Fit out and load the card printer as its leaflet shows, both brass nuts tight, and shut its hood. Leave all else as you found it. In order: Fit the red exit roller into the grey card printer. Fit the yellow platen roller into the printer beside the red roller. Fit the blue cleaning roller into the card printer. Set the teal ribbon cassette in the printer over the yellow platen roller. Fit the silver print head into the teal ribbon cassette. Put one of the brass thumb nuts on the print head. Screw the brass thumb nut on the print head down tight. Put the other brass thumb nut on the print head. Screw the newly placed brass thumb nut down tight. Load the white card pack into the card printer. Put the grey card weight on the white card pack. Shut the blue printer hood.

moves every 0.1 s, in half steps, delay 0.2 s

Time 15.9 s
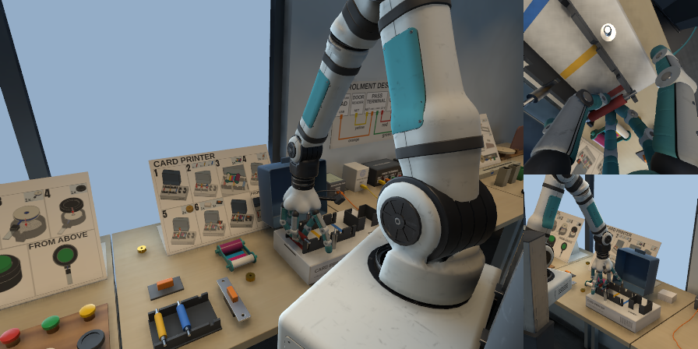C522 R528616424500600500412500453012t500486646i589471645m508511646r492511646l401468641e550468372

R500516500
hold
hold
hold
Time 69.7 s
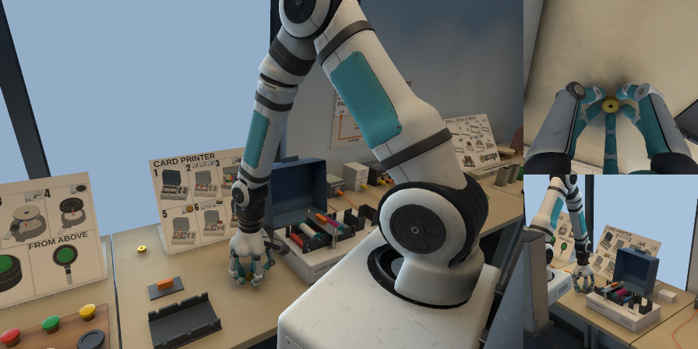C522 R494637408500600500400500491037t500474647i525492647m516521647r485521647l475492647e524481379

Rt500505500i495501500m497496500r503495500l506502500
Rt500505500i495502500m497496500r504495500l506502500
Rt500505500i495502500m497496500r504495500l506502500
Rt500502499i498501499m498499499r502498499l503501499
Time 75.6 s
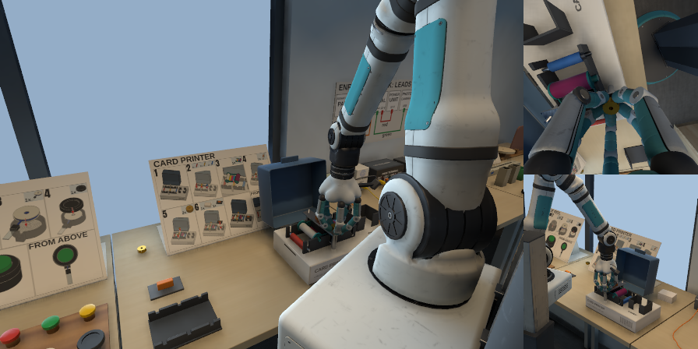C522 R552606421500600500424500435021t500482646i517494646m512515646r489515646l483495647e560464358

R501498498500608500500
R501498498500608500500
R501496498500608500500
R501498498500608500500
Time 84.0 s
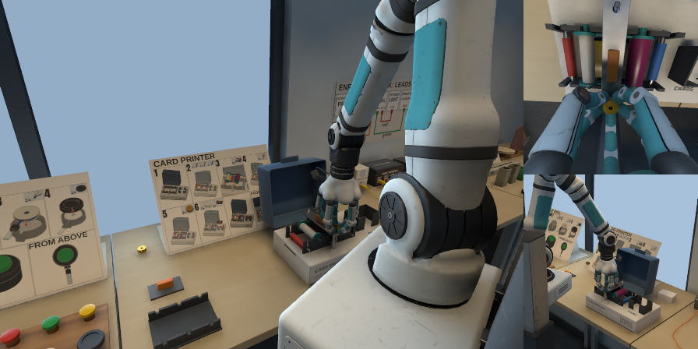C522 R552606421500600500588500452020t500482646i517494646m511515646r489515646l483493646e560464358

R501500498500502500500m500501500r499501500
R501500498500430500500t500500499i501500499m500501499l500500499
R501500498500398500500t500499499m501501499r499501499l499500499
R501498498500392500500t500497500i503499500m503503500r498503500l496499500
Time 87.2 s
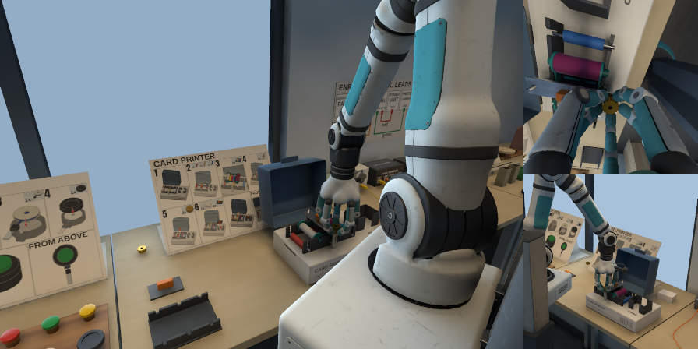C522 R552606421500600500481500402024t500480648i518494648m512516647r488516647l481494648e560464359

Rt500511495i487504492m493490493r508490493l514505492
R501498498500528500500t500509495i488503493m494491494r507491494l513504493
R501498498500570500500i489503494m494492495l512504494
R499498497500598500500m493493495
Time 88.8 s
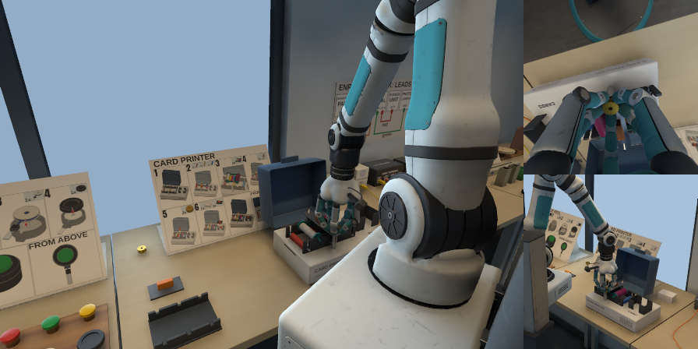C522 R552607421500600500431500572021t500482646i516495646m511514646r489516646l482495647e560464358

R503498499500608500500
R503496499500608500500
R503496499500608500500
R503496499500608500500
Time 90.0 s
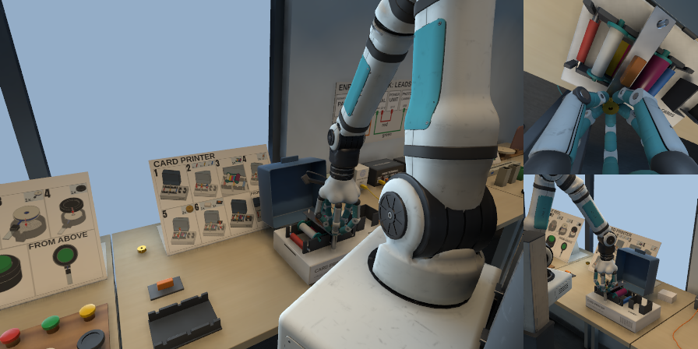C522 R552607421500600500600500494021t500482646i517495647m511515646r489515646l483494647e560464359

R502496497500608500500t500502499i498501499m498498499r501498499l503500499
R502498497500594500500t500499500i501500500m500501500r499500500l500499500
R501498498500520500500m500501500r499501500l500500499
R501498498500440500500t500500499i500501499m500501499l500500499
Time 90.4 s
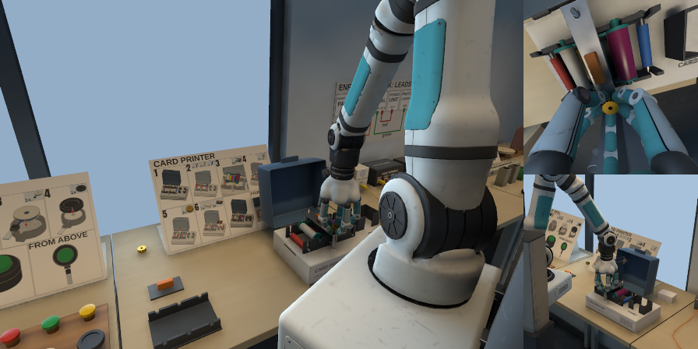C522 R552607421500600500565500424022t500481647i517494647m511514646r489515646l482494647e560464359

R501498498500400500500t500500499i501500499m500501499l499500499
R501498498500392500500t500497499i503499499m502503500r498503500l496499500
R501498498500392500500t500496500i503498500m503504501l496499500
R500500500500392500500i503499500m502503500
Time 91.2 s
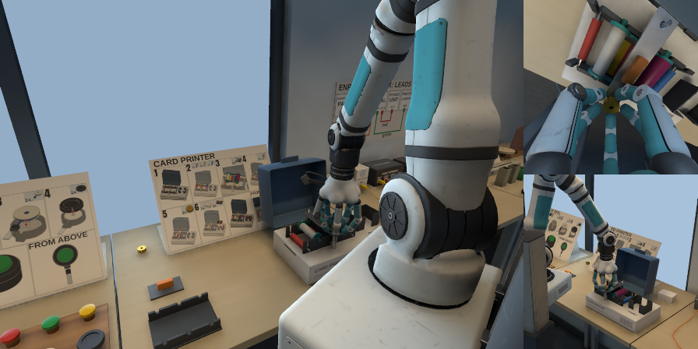C522 R552607421500600500599499517032t500476647i523493647m514519646r486519646l477493647e560464358

R501498498500392500500
R501500498500392500500
R500500500500392500500
R500500500500392500500
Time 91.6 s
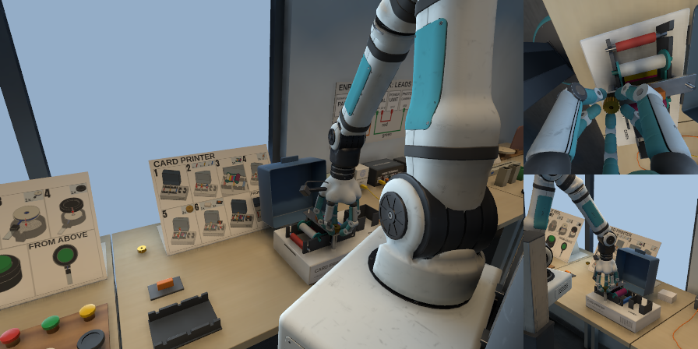C522 R552606421500600500557500582032t500476646i523492647m514520646r486519646l477492647e560464358

R500498500500392500500
R503498499500394500500
R502500501500394500500r499501500
R500500500500392500500
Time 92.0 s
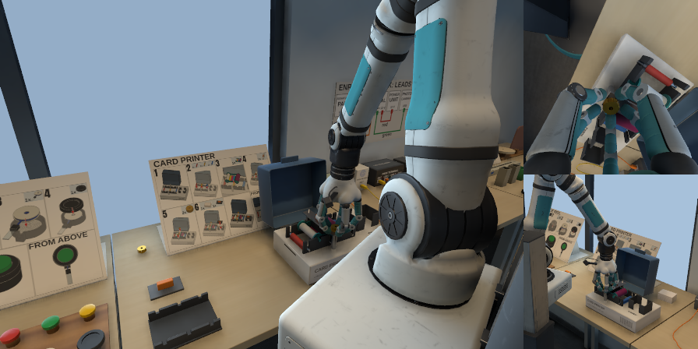C522 R552607421500600500480500598032t500476646i523492647m514520646r486519646l477492647e560464358

R500500500500392500500
R501498498500392500500
R501498498500392500500
R500498500500392500500
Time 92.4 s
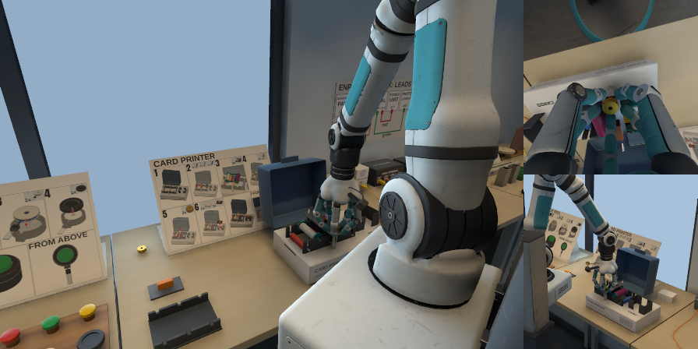C522 R552607421500600500416500555033t500476646i523492647m514520646r485520646l477492647e560464359

R502500501500392500500
R502500501500392500500
R500500500500392500500
R501498498500392500500m501500500l501500500
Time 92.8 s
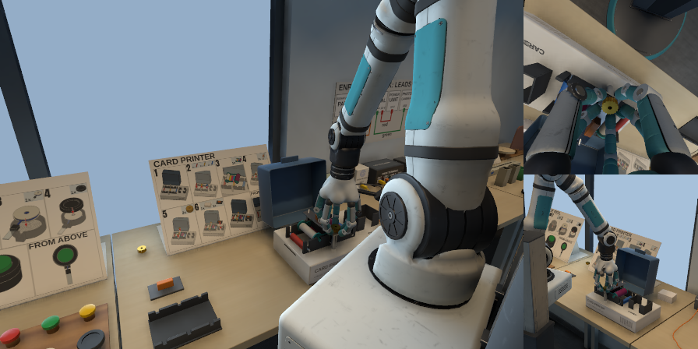C522 R552607421500600500402500478033t500476646i523492647m514520646r485520646l477492647e560464359

R501498498500392500500t500503500i496501500m499498500r502497500l504501500
R500498500502394501500t500507500i495502500m496495500r504495500l505502500
R500500500502414501500t500504500i495502500m494492500r506492500l505502500
R503500499500454500500t500501500i495502500m497496500r503496500l505502500
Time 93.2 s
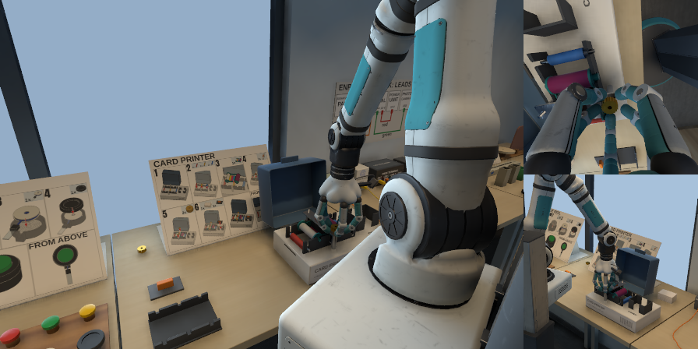C522 R552606421500600499448500415032t500477646i523492647m514520646r486520646l478493647e560464359

Rt500499500i499500500r503496500l501500500
Rt500505498i494502497m498496497r503496497l507502496
Rt500510496i489503494m495491495r507492494l512504493
R500500500500520500500t500511495i487504492m494490493r508490492l514505492
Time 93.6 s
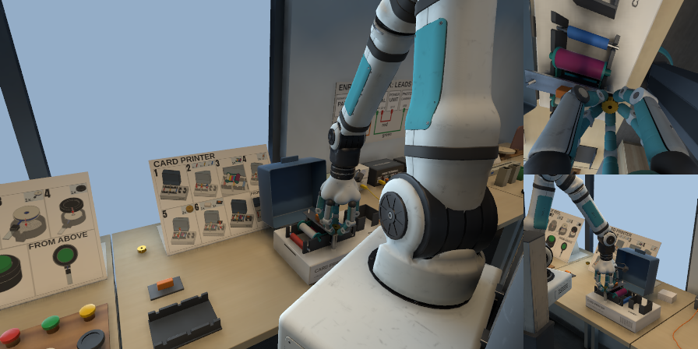C522 R552606421500600500485500401023t500479647i519494648m510515647r489515647l481493648e560464358

R500498500500562500500i487504492m494490493r508490492l514505492
R503498499500594500500t500510495i487504492m493490493r507489492l514504492
R503498499500606500500t500511494i486504492m492489493r508488492l515504491
R503498499500608500500
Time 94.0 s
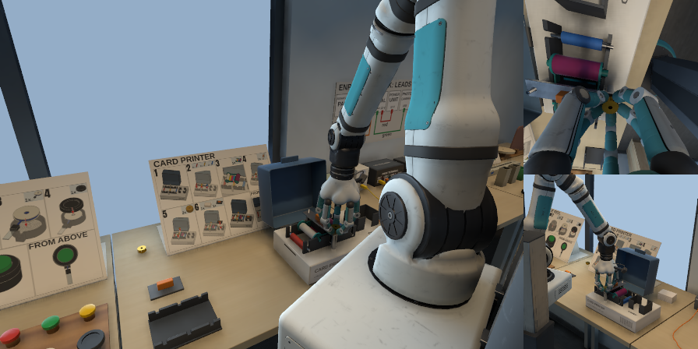C522 R552607421500600500465500406020t500481646i518494646m510514646r490514646l482495646e560464359

R501498498500608500500
R501498498500608500500t500510495r508487492
R503498499500608500500
R503498499500608500500
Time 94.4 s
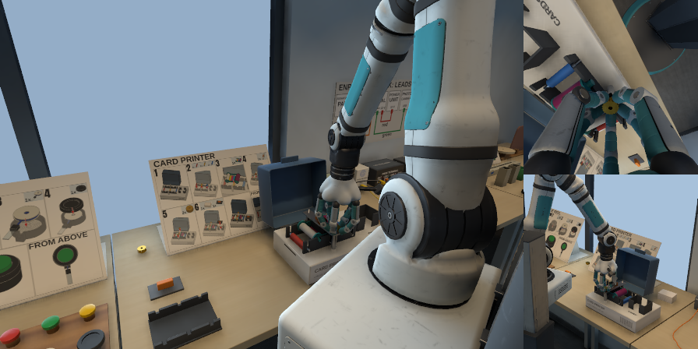C522 R552607421500600500409500458020t500482646i517494646m510514646r490515646l482495646e560464359

R501498498500608500500
R501498498500608500500i487505493r507487492l515503492
R503498499500608500500
R502498497500608500500
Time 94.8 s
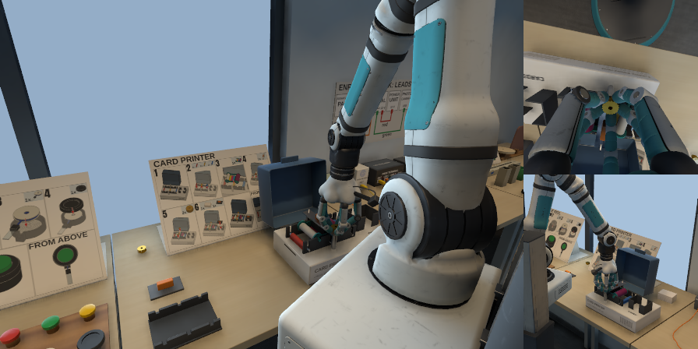C522 R552607421500600500407500536020t500482646i517494646m510515646r490515646l482495646e560464359

R502498497500608500500
R502498497500608500500
R501498498500608500500
R501498498500608500500
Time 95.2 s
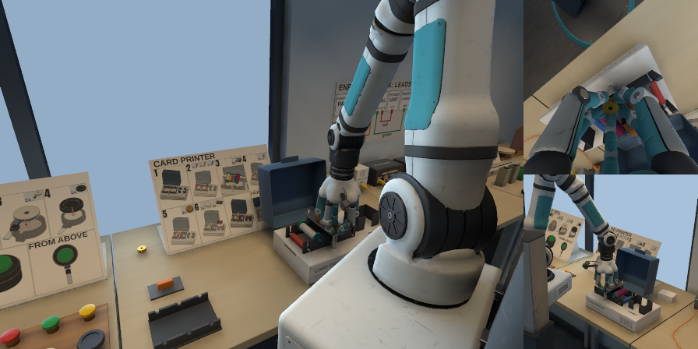C522 R552607421500600500461500592020t500482646i518495646m510515646r490515646l482495646e560464359

R502498497500608500500
R502498497500608500500
R501498498500608500500
R501498498500608500500
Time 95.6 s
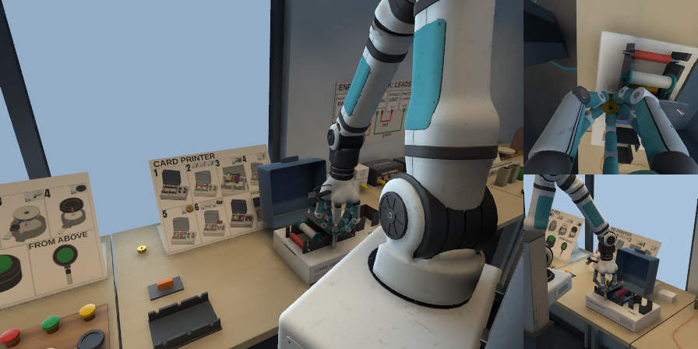C522 R552607421500600500539500592020t500482646i518495646m510515646r490515646l482495646e560464359

R501498498502608501500
R501498498502608501500
R501498498500608500500
R501498498500608500500
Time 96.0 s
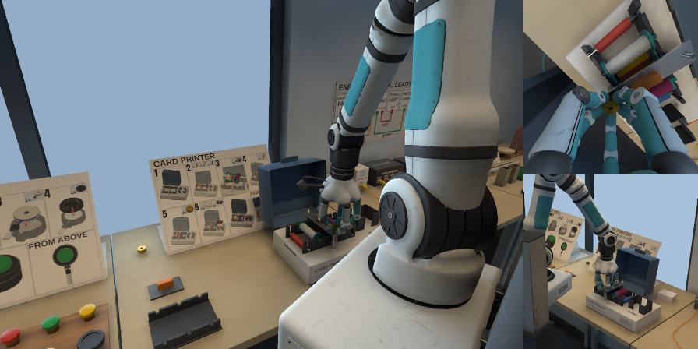C522 R552607421500600500593500537020t500482646i518495646m510515646r490515646l482495646e560464359

R501498498500608500500
R501498498500608500500t500508496i489503494m494491494r505490494l511502494
R501498498500608500500t500503498i496501498m498497498r502496498l504501498
R501498498500602500500t500499500i501500500m500501500r500501500l499500500
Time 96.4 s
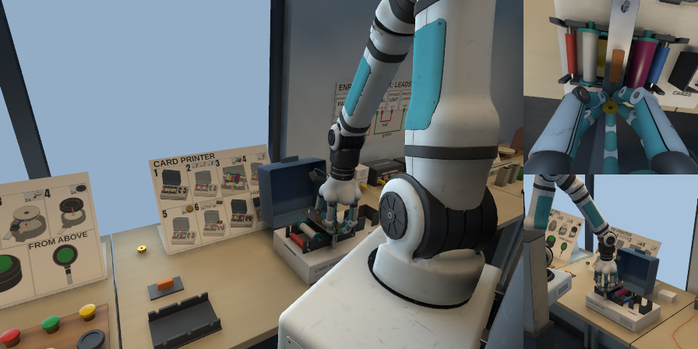C522 R552607421500600500591500459020t500482646i518495646m510515646r490514646l482495646e560464359

R501498498500536500500m500501500
R501498498500452500500i501500500m500501500r499501500
R500498500500404500500t500500499m501501500l500500499
R500500500500392500500t500498500i502499500m502502500r498502500l497499500
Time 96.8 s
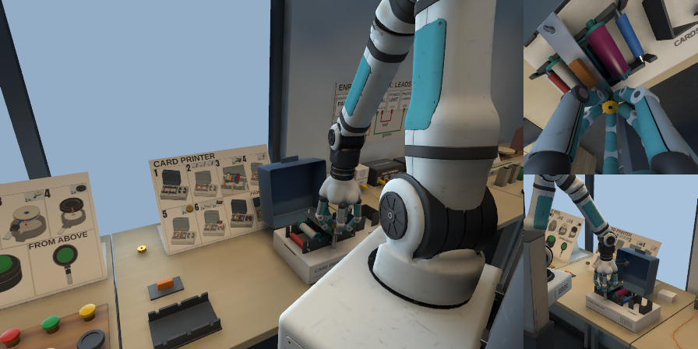C522 R552607421500600500553500415023t500480647i519494647m511516646r489516646l481494647e560464359

R500500500500392500500t500497500i503499500m503503500r498503500
R503500499500392500500i503499499m502502500
R503498499500392500500i502499500
R500498500500392500500t500499500m501501500r499501500l499499500
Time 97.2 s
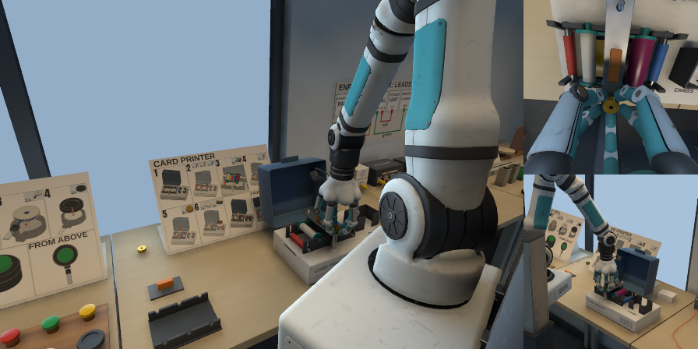C522 R552607421500600500596500473028t500478646i521493647m512518646r488517646l479493646e560464359

R500498500500392500500r499501500
R500500500500392500500
R503500499500392500500
R501500498498392499500
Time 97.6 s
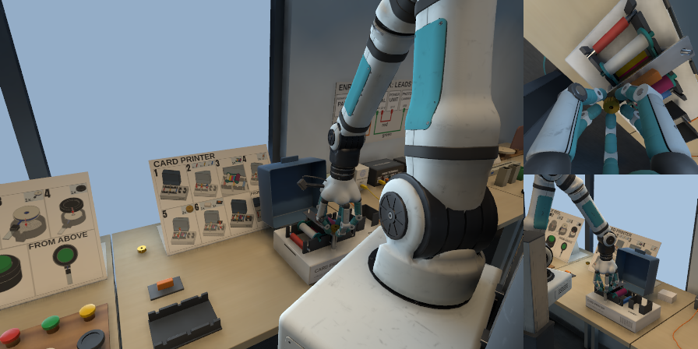C522 R552607421500600500586500551032t500476647i523493647m514519646r486519646l477493646e560464359

R500498500498394499500
R500498500500394500500
R502500501500392500500
R503500499500392500500
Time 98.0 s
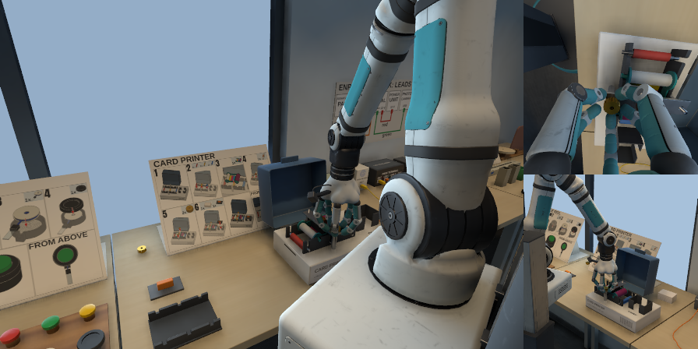C522 R552607421501600500524500597032t500476647i523493647m514520646r486520646l477492646e560464359

R500500500500392500500
R500498500500392500500
R500498500500392500500
R501498498500392500500
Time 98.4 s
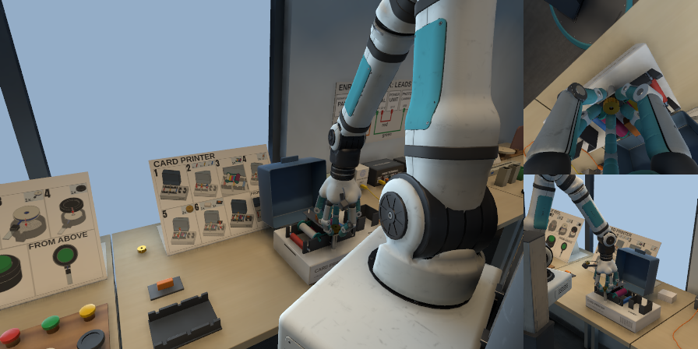C522 R552607421500600500448500585033t500476647i523493647m514520646r486520646l477492646e560464359

R501500498500392500500
R502500501498392499500
R502500501498392499500
R500500500500392500500
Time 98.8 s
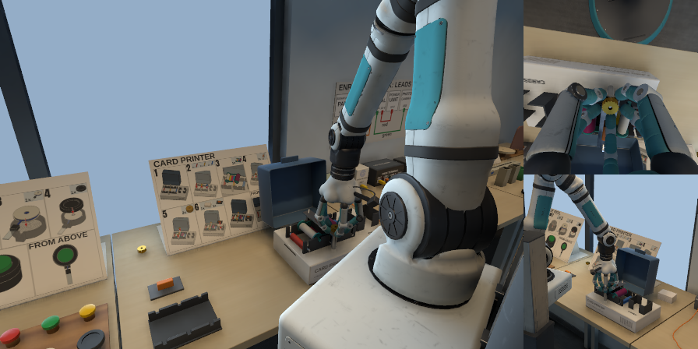C522 R552607421500600500402500522033t500476647i523493647m514520646r486520646l477492646e560464358

R501498498502392501500
R501498498500392500500
R500498500500394500500t500503500i497501500m499498500r501498500l503501500
R500500500500394500500t500505500i495501500m497495500r503495500l504502500
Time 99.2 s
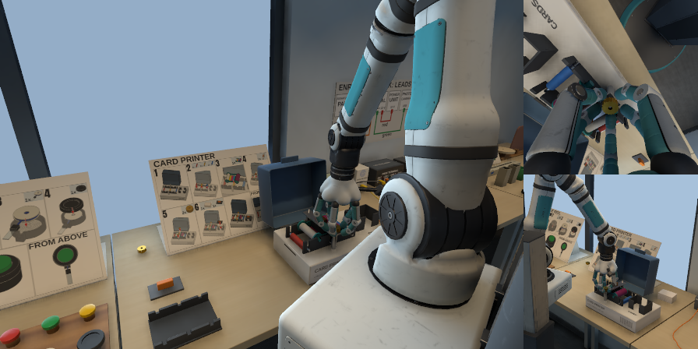C522 R552607421500600500417500445033t500476647i523493647m514520646r486520646l477492646e560464359

R502500501500406500500t500505500m495493500r504495500l504502500
R503500499500444500500t500505500i495502500m497496500r503496500l505502500
Rt500500499i495502500m497496500l505501500
Rt500502499i499501499m499498499l502501499
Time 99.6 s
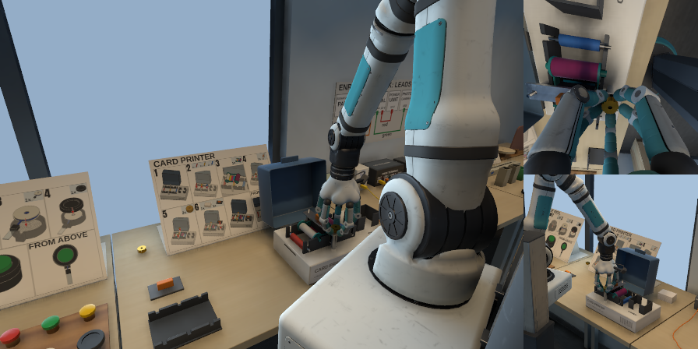C522 R552607421500600500477500403025t500479647i520493647m512516647r488516647l480494647e560464359

Rt500506497i494502496m496493496r505494496l507503496
R500500500500514500500t500511495i488503493m493489493r509489493l513505492
R500500500500552500500t500512494i485504492m491487491r510487491l516506491
R501498498500588500500t500508496i490503495m493491494r507491494l510504494
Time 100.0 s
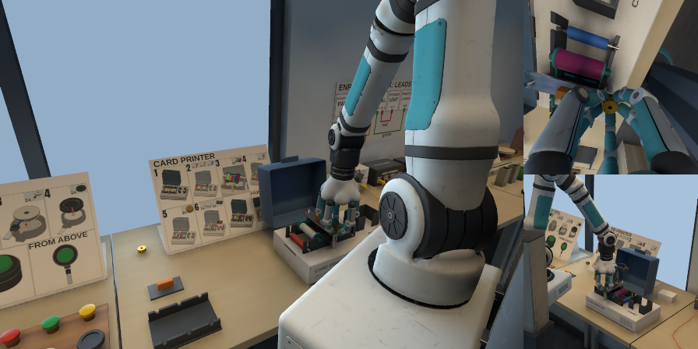C522 R552607421500600500485500401022t500480647i518494647m510515647r488515647l481494647e560464359

R501498498500604500500t500508496m492491494r506490494l511503494
R501498498500606500500t500510495i488505493m490490492r507488492l513503492
R501498498500608500500t500511494i487506492m489489491r508487491l515503491
R501498498500608500500l515503492
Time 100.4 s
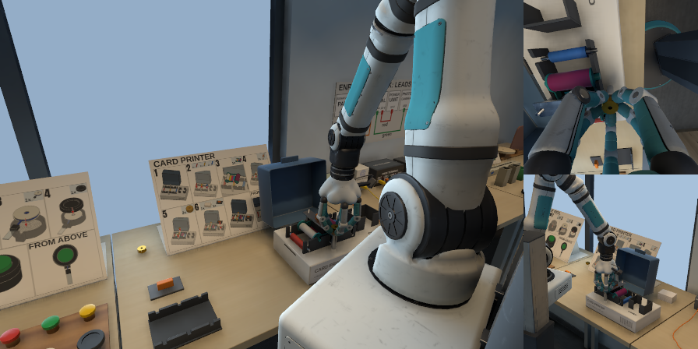C522 R552607421500600500436500423021t500481646i517494646m511513646r490515646l482495646e560464359

R503498499500606500500r509487492
R503498499500606500500i487504493l515504492
R503498499500608500500
R503498499500608500500
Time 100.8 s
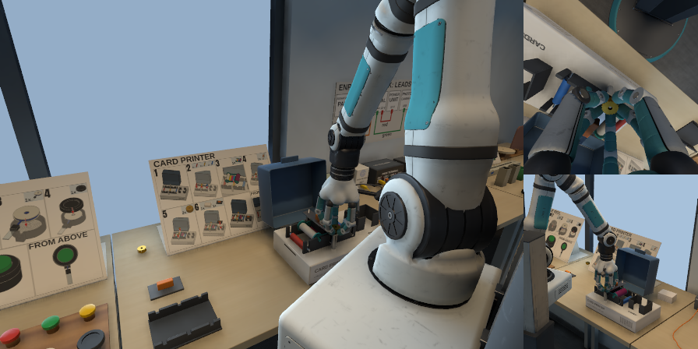C522 R552607421500600500400500492021t500481646i517495646m510514646r489515646l482494646e560464359

R503498499500606500500
R501498498500606500500
R501498498500606500500
R503498499500608500500
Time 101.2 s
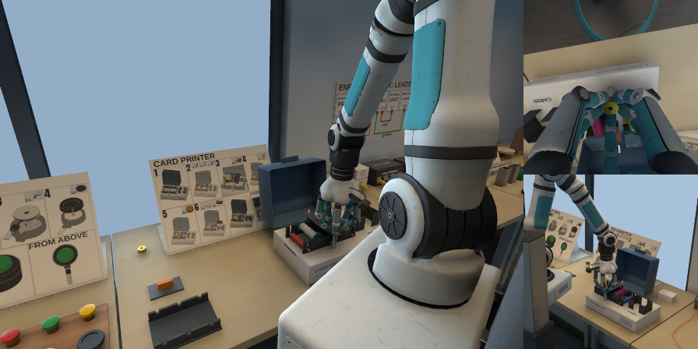C522 R552607421500600500424500565021t500482646i517495646m510514646r489515646l482495646e560464359

R503498499500608500500
R504498498500606500500
R502498497500606500500
R502498497500608500500
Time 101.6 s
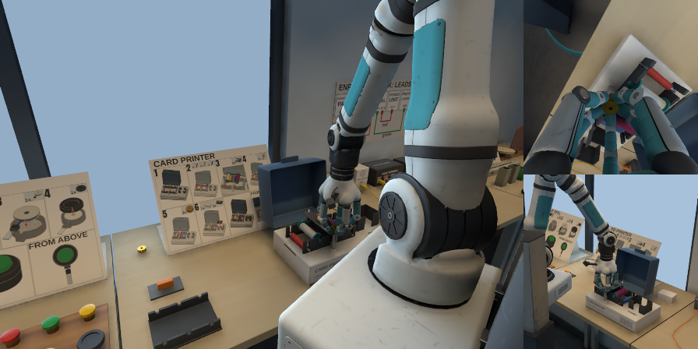C522 R552607421500600500493500600021t500482646i517495646m510514646r489515646l482495646e560464359

R502498497500608500500
R502498497500586500500
R502498497500546500500
hold
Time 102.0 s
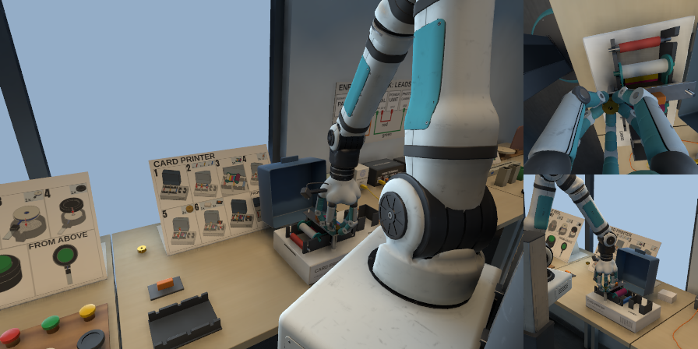C522 R552607421500600500566500575021t500482646i517494646m511514646r490515646l482495646e560464359

Rt500510495i487506492m487489491l514501492
hold
R502498497500512500500t500515492i480509487m482483485r512480486l522503487
R502498497500542500500t500522486i472512478m477476476r517473477l530506479
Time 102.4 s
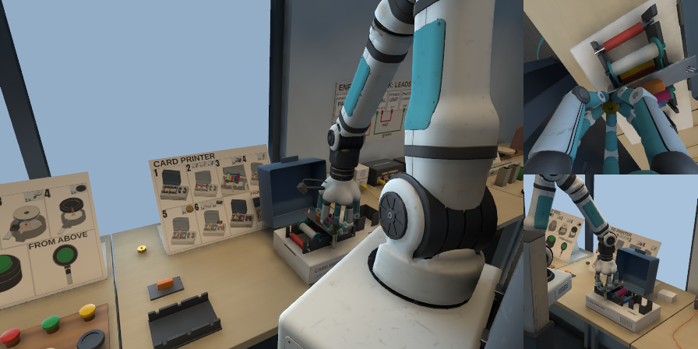C522 R552607421500600500580500560020t500482646i517493646m512513646r490515646l482496646e560464359

R502498497499566502500t500523486i471512478r517472477l531506479
R502498497499574502500m476476476r517472477
R502498497500562500500l531505478
R502498497500532500500i472513478l531504478
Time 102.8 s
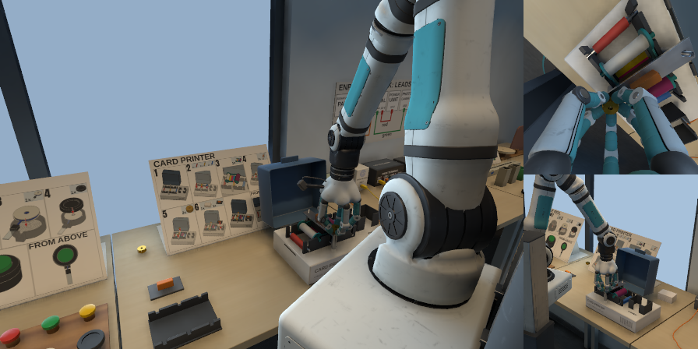C522 R552607421500600500593500537019t500482646i516494646m512513646r491515646l483496645e560464359

R502498497500510500500
Ri472514478m474478476r515472477l531503478
hold
R502498497500510500500
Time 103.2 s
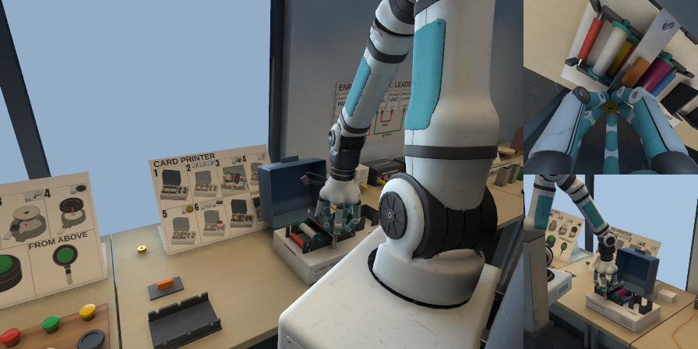C522 R552607421500600500600500509019t500482646i516493646m512512646r491515646l483496646e560464359

R502498497500534500500i472515478m473479476l531502478
R502498497498550499500
R502498497498548499500
R502498497500536500500i473516478r514472477l532501478
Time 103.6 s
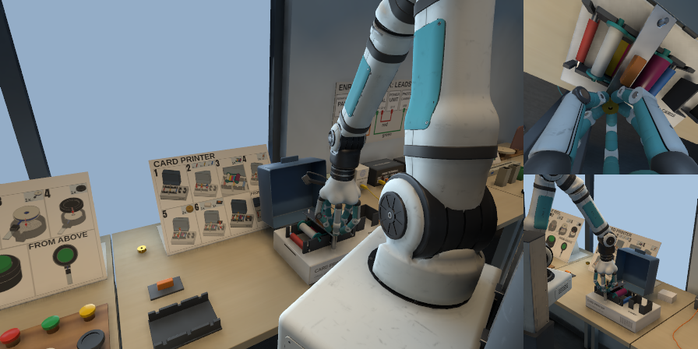C522 R552607421500600501600500499019t500482646i516493646m512512646r491515646l483496646e560464359

hold
Ri473517478m472480476r513471477l532500478
hold
Rm471480475l532499478
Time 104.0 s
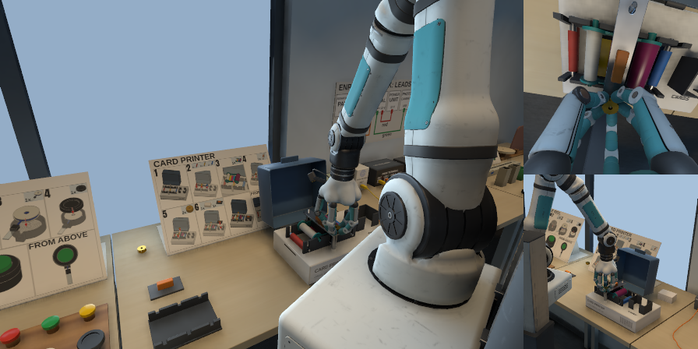C522 R552607421500600500597500474019t500482646i516493646m512512646r492515646l483496646e560464359

R500498496500510500500
R500498496500528500500
R502498497500538500500t501523486i474518478m471480475r513471477l533498478
R502498497500538500500
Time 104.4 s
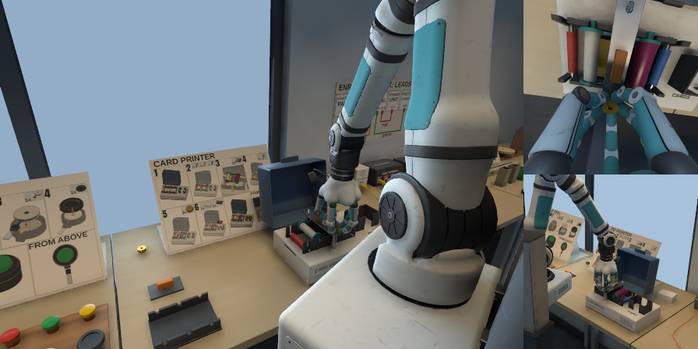C522 R552607421500600501595500469019t500482646i516493646m512512646r491515646l483496646e560464359

R501498498500528500500t501523486i473520478m480476477r512471478
R502498501500514500500t501523485i472521477m493475483r514473479l531497479
Ri469512477m502475487r523485482l524514480
R510498495497502501500m506479491r521495489l518519483
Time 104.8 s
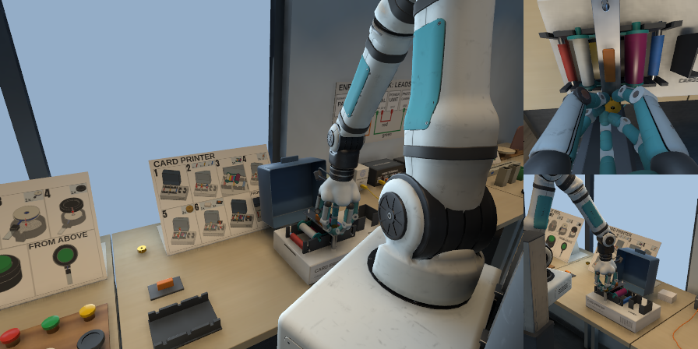C522 R551607421500600501586501449014t500486645i517494646m488510636r486497639l492488643e560464359

Rm505479491
Rl518519482
Rt500510494i482507489m499490494r511496494l512509491
Rt500501499i498501499m500499499r501500499l501501499
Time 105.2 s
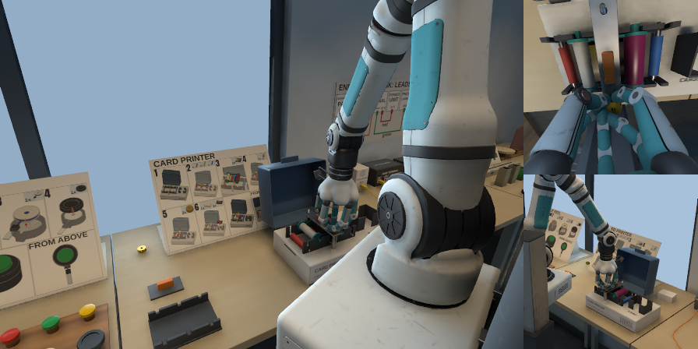C522 R551607421500600500585500447013t500487644i516493646m488511636r487496638l493487642e560464359

Rt500499500i501500500m501500500r500501500l499500500
R509500496m501501500
Rt500501499i500502499r501502500l500502499
Ri500502499m501501500l499503499
Rt500498498i503501499m502503500r499506501l496502499
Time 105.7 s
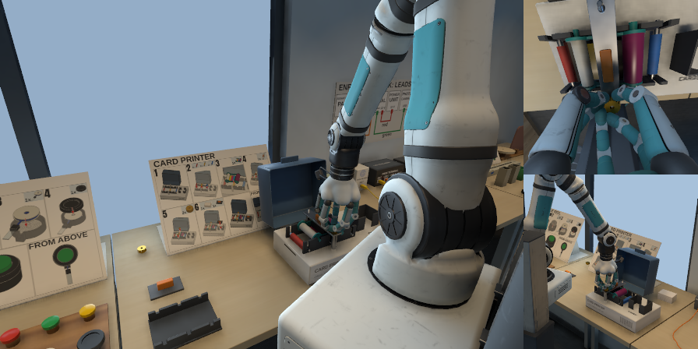C522 R552607421500600500585500447018t500482646i518491647m489512637r484495638l491484643e560464359

Rt500492499i508500499m511511505r498517505l489500501
Rt500486500i513499499m519513508r494520507l483504503
Rt500487501i511498500m522510508r496525508l484505503
Rt500493501i505499501m517505505r498518505l489504502
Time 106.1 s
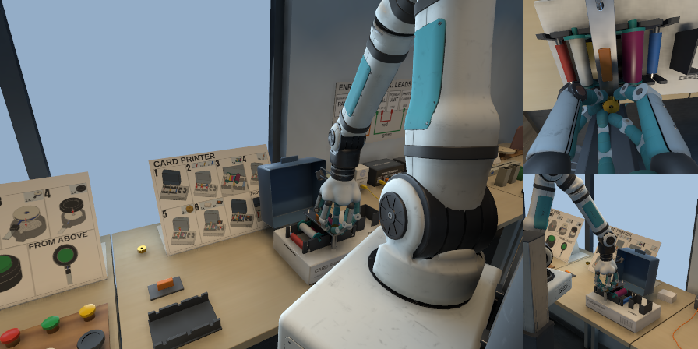C522 R552607421500600500585500447025t500477645i523491646m495519639r482505640l484485643e560464359

Rt500499501m512502503r501510502l494502501
Rr501503501
Rm504501501l499500501
hold
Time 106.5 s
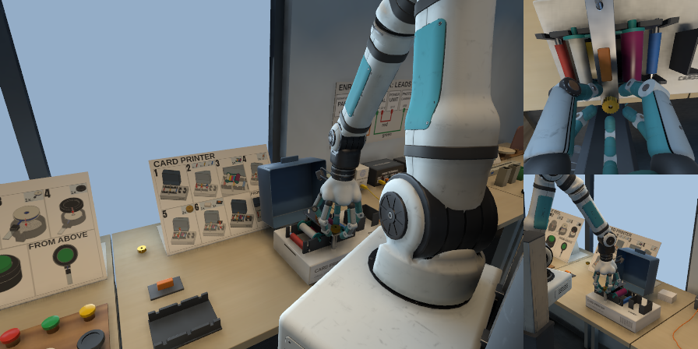C522 R552607421500600500585500448047t500467646i531490646m516525646r481525646l470490646e560464359

hold
Rt500502500i498501500m499497500r502498500l503501500
Rt500504500i496501500m498496500r504496500l505502500
Rt500504500i496501500l505502500
Rt500504500i496501500m497496500r503496500l505502500
Rt500504500i496501500m497496500r503496500l505502500
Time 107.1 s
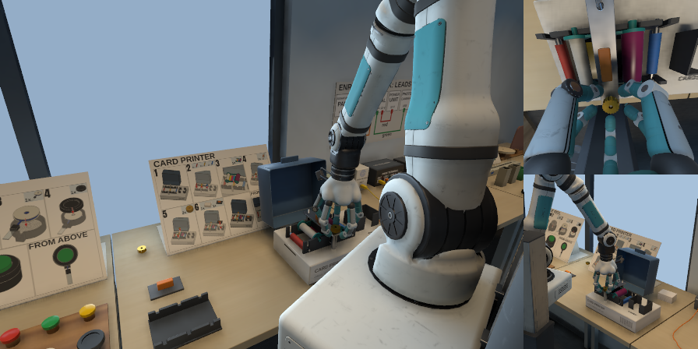C522 R552607421500600500585500448044t500470646i529491646m517524646r482524647l471490647e560464359

Rt500504500i496501500m497496500r503496500l505502500
Rt500504500i496501500m497496500r503495500l506502500
Rt500504500i496502500m497496500r503495500l506502500
Rt500504500i496502500m497496500r503495499l506502499
